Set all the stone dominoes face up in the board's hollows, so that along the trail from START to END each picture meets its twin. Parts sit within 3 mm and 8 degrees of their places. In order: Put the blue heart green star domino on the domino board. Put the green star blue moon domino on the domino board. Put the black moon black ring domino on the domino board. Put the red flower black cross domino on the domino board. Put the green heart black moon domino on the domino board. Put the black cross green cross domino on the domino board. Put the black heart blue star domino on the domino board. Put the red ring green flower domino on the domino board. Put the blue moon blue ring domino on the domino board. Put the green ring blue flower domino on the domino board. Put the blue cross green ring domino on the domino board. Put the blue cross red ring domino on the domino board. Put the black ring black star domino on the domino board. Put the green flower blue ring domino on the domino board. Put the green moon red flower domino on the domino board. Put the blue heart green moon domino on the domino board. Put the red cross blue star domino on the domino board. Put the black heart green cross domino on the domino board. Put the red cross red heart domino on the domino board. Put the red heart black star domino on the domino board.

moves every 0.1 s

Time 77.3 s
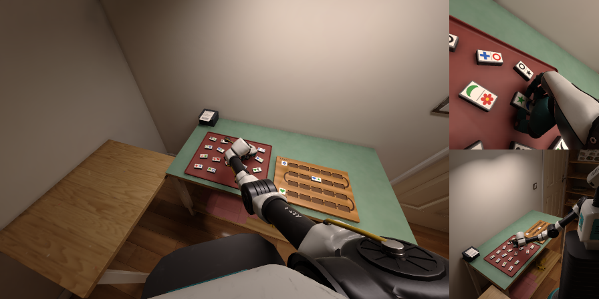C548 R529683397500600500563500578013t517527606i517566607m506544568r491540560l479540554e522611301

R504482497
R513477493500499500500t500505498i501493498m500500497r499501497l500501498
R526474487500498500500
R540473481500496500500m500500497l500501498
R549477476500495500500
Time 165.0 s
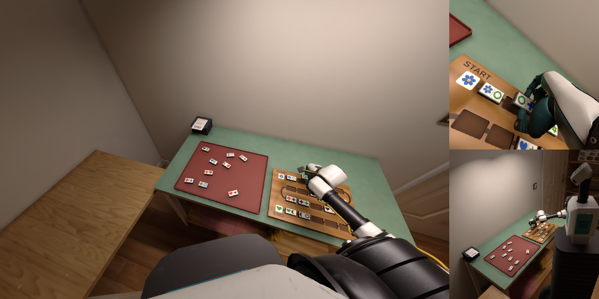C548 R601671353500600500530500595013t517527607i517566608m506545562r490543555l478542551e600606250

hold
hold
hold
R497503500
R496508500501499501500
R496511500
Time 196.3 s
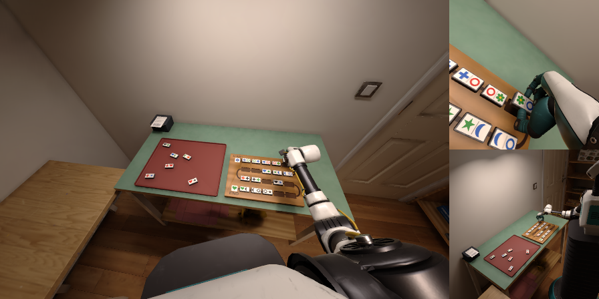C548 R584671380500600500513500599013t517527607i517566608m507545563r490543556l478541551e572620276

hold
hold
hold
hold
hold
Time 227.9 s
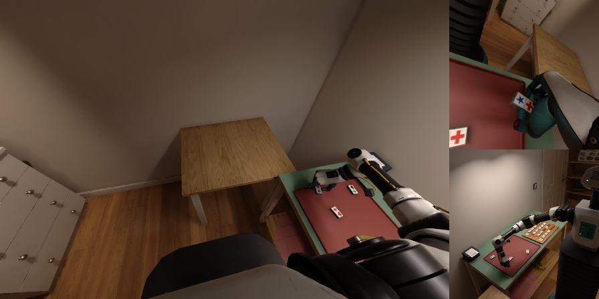C548 R608669337500600499402500521013t518527607i518565608m506545563r490542557l478541551e609589266

R511496516501537500500
R511497516500537500500
R510498516501536500500
R510499515501536499500
R510500514500533499500
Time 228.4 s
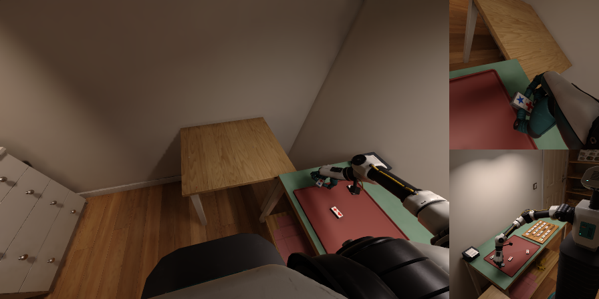C548 R614668345500600500435500576013t518527607i518565608m506545563r490542556l478542551e614580262

R509500513500529499500
R507500511501526499500
R506501510501524499500
R506501510501523500500
R506501510501522500500
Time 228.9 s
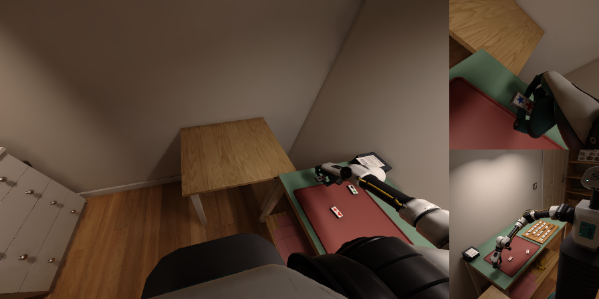C548 R618669351500600500472500596013t518527607i518565608m506545563r490542556l478542551e613583258

R506501509501522499500
R505502509500522499500
R504502508500520499500
R503501507500515499500
R502500504500509499500
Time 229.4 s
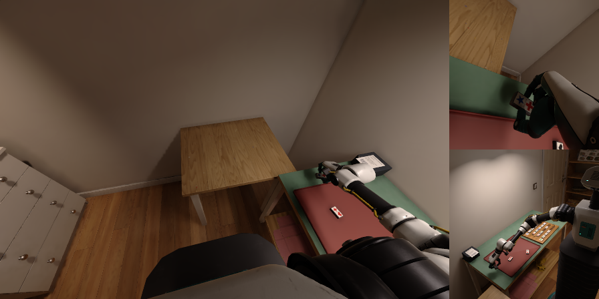C548 R622671356500600500510500599013t518527607i518565608m506545563r490542556l478542551e608594256

R500499501500504500500
hold
hold
hold
B500500498
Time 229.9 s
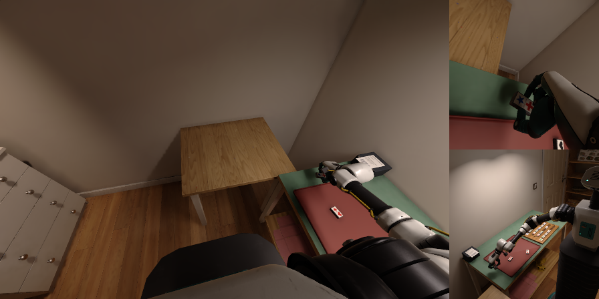C548 R622671356500600500514500599013t518527607i518565608m506545563r490542556l478542551e607595257

B500500493
B499499484
B499499475
B498499467
B498499459
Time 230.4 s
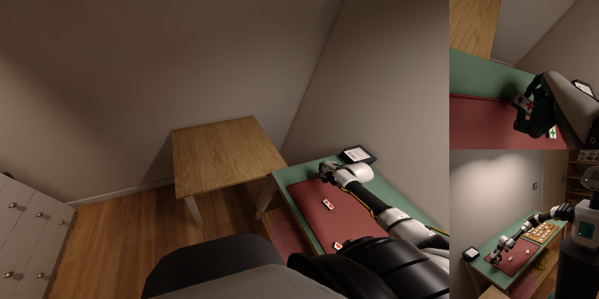C548 R622671356500600500514500599013t518527607i518565608m506545563r490542556l478542551e607595258

B498498451
R499498499t499506497r500501500 B497498444
B497498437
B497498431
B497498427
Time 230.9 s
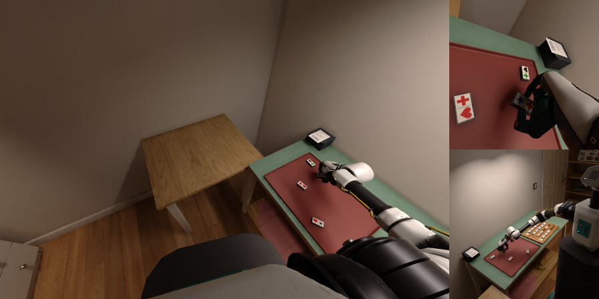C548 R622671356500600500514500599013t517527607i518566608m506545563r490543556l478542551e606595260

B496497423
B496497419
B496497417
B495497415
B495497414
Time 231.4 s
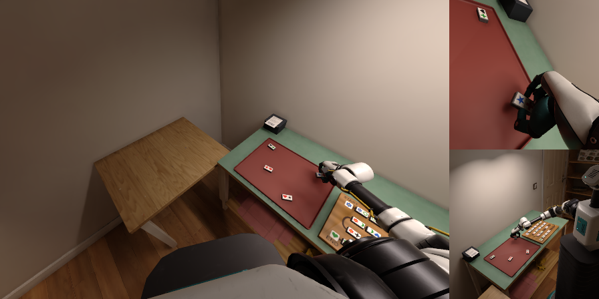C548 R622671356500600500514500599013t517527607i518566608m506545563r490543556l478542551e606595260

B496498413
B496498416
B496497418
B496497420
B496498425
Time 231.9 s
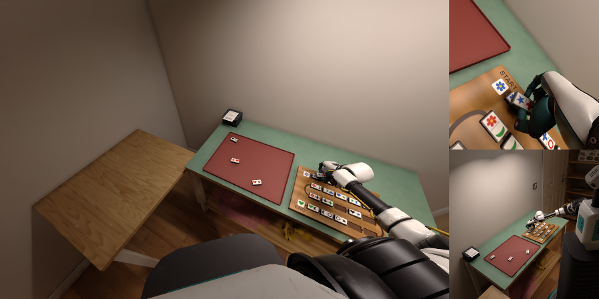C548 R622671356500600500514500599013t517527607i518566608m506545563r490543556l478542551e606595260

B497498429
B497498434
B497498441
B497498447
B498498455
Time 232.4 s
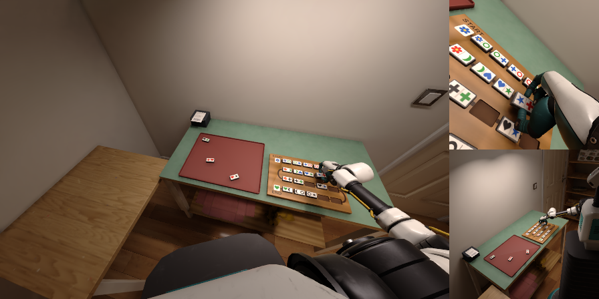C548 R622671356500600500514500599013t517527607i518566608m506545563r490543556l478542551e607595259

B498499462
B499499471
B499499479
B500500488
hold
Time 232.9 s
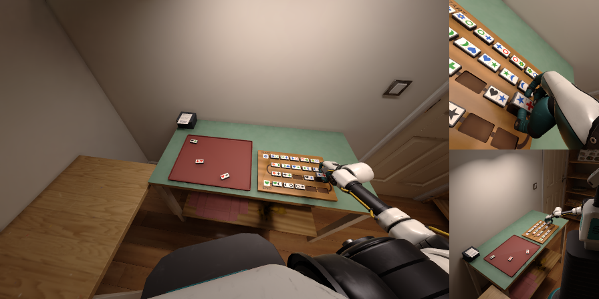C548 R622671356500600500514500599013t517527607i518566608m506545563r490543556l478542551e607595257

hold
hold
hold
hold
R503502498499501500500
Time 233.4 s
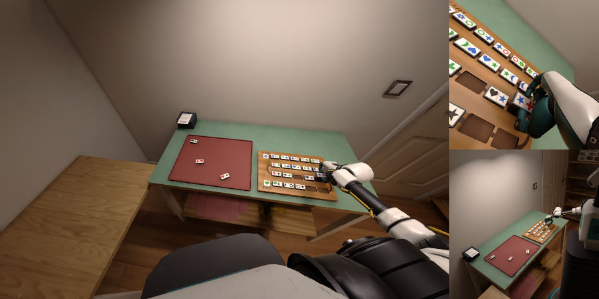C548 R622671356500600500514500599013t517527607i518566608m506545563r490543556l478542551e607595257

R506507497499502500500
R505511497499502500500
R503511498
R501510499
R500508499
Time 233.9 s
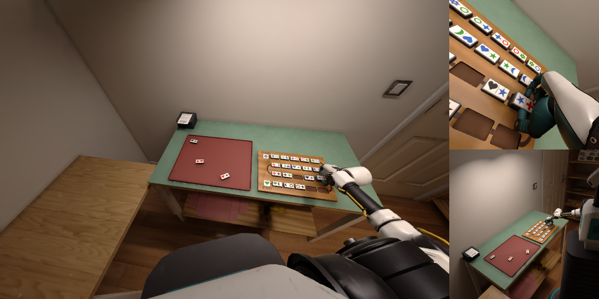C548 R625677355499600499516501599013t517527607i518566608m506545563r490543556l478542551e604600258

R498506500
R499504499
R499503500
R499503500
R498502500
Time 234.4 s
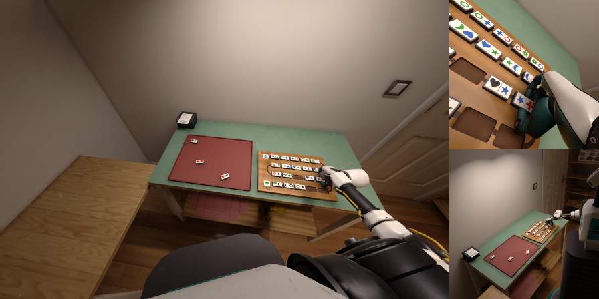C548 R625680355500600499516501599013t517527607i518566608m506545563r490543556l478542551e601603259

hold
hold
R499499499t500503499i500497499
R499498499t501500500i500499500
Rt500498500i500502500
R499496500t500497500i500503500
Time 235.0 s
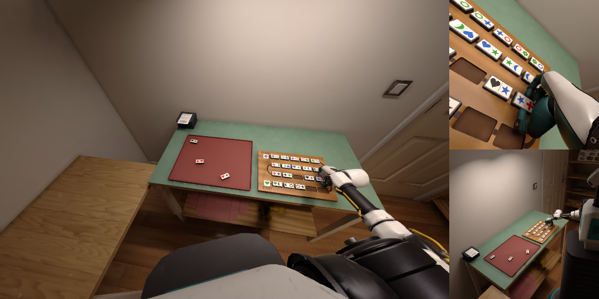C548 R625680355500600499516501599015t517526607i518567608m506545563r490543556l478542551e602603259

R499491500
R498486500500501500500m500500501r500500501l500500501
R494481503500503500500t499498500i499503500m500499505r500497503l500498504
R488478509500507500500m500498507r500498506l500499503
R479481518500513500500t500498500m500499507r500500504l501499504
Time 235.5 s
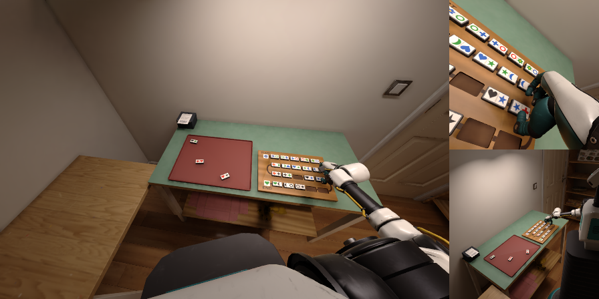C548 R622672358499600499523501597019t516523606i517571608m506543569r490541560l478541554e604600258

R470486527500518500500m500500506r500500503l500500503
R462492534500522500500r500500502l501498504
R459496537500525499500r500500502
R456501539500527499500m500500501r500500502l501499503
R456504539500526499500r500500502
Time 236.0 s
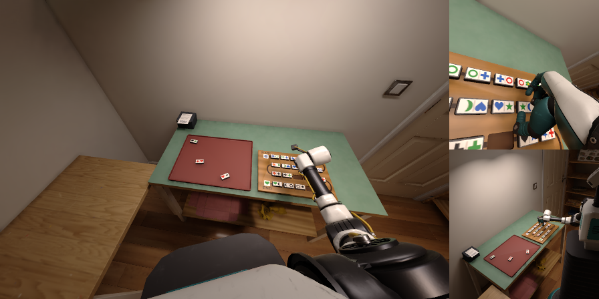C548 R605670373499600500557501582021t517522606i517572608m506543574r490541564l479539559e581617273

R459506535500524499500r500500502
R464508531500521499500
R473507522500516499500r500499501
R483504514500510499500
R491501506
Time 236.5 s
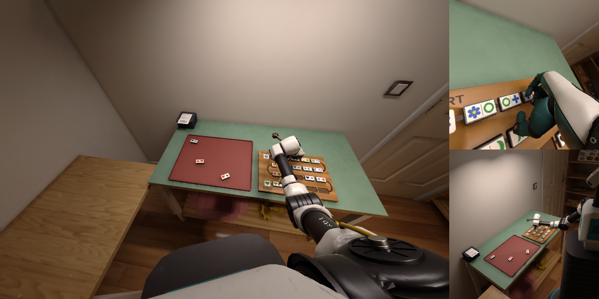C548 R590674387500600500581501559021t517522606i517572608m506543574r490540566l479539560e557617293

hold
hold
hold
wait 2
R500499498
hold
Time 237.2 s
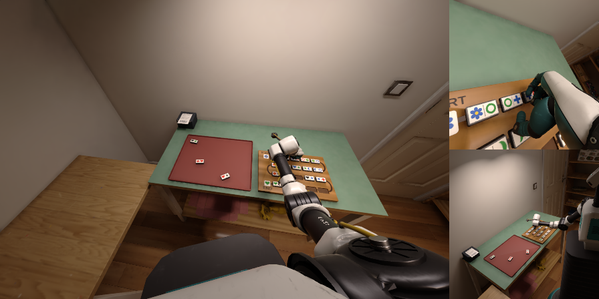C548 R589674388500600500581500558021t517522606i517572608m506543574r490540566l479539560e556617294

hold
hold
hold
B502501506
B505503517
B509505531
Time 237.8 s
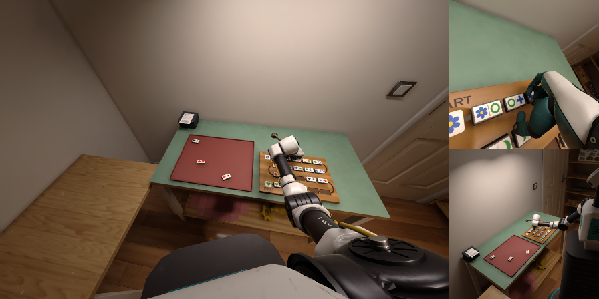C548 R589674388500600500581500559021t517522606i517572608m506543574r490540566l479539560e555617294

B513506543
B516508554
R499499501 B519510563
B521512571
B522513576
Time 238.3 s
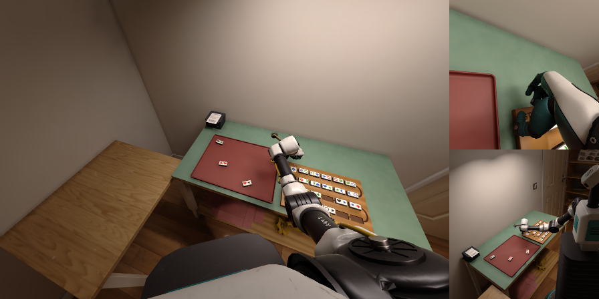C548 R589674388500600500581500559021t517522606i517572608m506543574r490540566l479539560e553617296

B523513580
B523513580
B522513578
B521512573
B520511568
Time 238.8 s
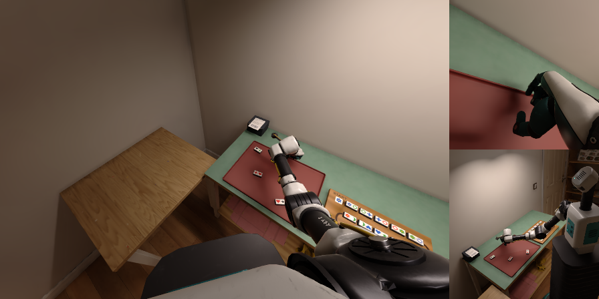C548 R590674387500600499581500559021t517522606i517572608m506543574r490540566l479539560e554617295

B518510560
B515508550
B511506539
R500498498501501500500 B507504527
B504502513
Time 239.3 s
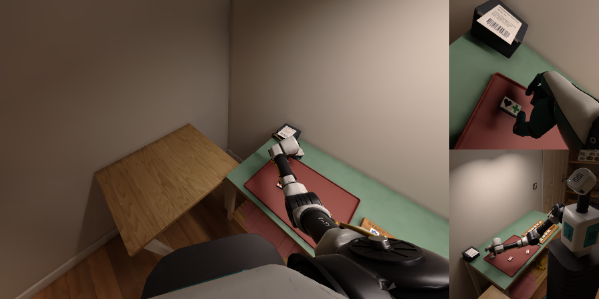C548 R590674387500600500581500558021t517522606i517572608m506543574r490540566l479539560e557617292

hold
hold
hold
hold
hold
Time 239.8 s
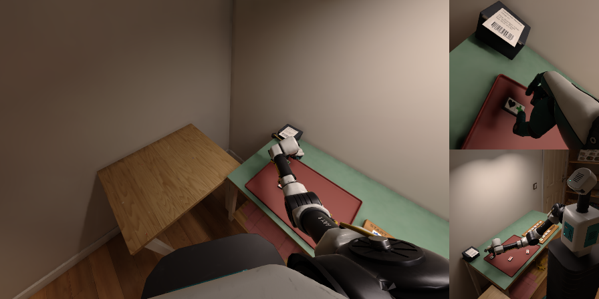C548 R590674388500600500582500558021t517522606i517572608m506543574r490540566l479539560e556617294

R497506499
R496514499t500501500i500499500
R497518499500499500500t500503499i500497499m500500499r500500499l500500499
R499515499t501505500i501495500m500500501r500501500l501500500
R499511499i501495500m500500501r500500501l501500500
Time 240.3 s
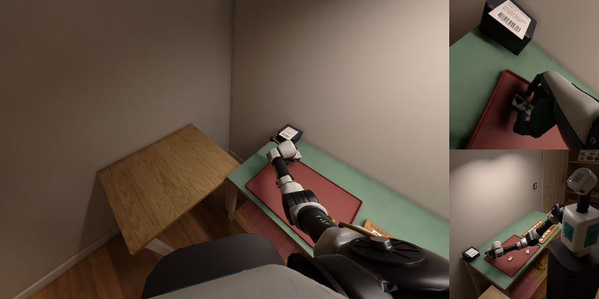C548 R589681388500600500581500559017t517525606i517569607m506543574r490540566l479539559e554616295

R499506499i500495500r500500501
Rt499499500i500495500
Ri500499499m500500499r500500499
Rt500502499i501497499m500500498r500500498l500500498
Rt501506498i501496498m500500497r500500497l500500497
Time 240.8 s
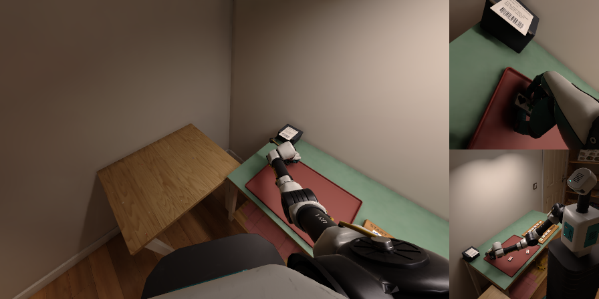C548 R589683388500600500581500558015t517525606i517565607m506543574r490540566l479539560e553616296

Rm500500497r500500497
Rt501506498i501493498m500500497r500500497l501500497
R499499499t500506498m500500497r500500497
Rm500500497r500500497l501501498
Rm500500497r500500497l500500498
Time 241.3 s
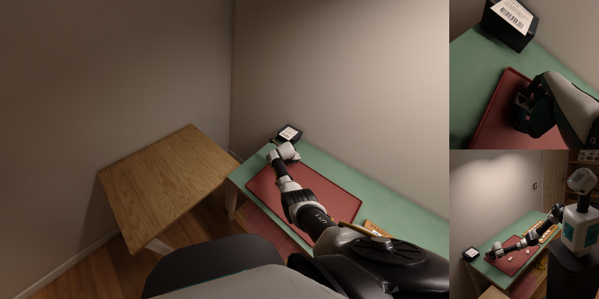C548 R589683388500600500581500559013t518527607i518565608m506543569r490540561l480539555e553616296

R499495499
R499489499m500500497r500501497l500500498
R501482497500497500500
R504477491500492500500
R507475484500483500500m500501498r499501499l500501499
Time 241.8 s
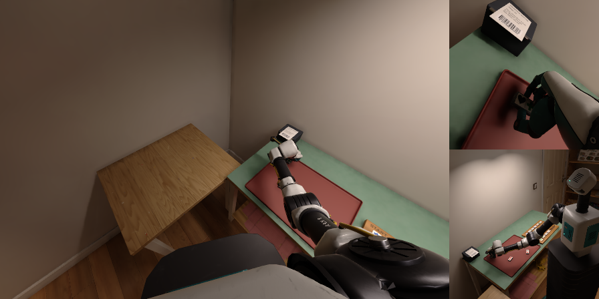C548 R589679387500600500579500561013t518527607i518565608m506543565r490541557l479539552e557618291

R511474477500475500500
R513478473500468500500
R514485469500463500500m500501499r500502499l500501499
R514492468500461500500
R514495467500460501500
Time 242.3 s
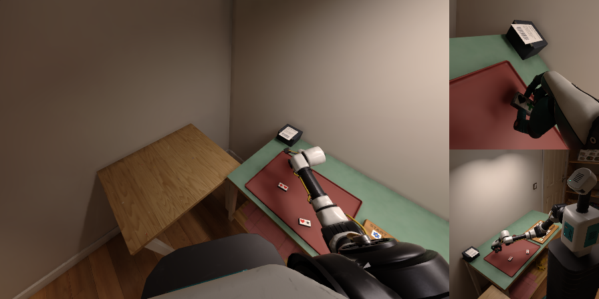C548 R596670373501600500532500595013t518527607i518565608m506545563r490543556l478541551e582618269

R514495469500462501500
R513495470500464501500
R512495473500467501500
R512496475500469501500
R512497478500472501500
